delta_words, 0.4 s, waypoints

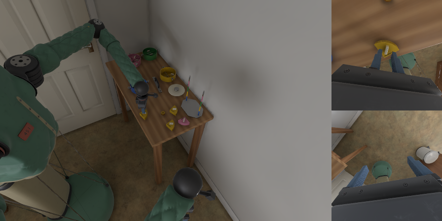R 76 803 205, 0 100 0, 6 0 -100, 110. L -129 1063 861, 0 100 0, -9 0 -100, 26. Base. Camera 1129, 1 78 63, 100 -2 0

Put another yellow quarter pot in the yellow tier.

R right 0 L down 28 away 1 tipaway 0 B500500500
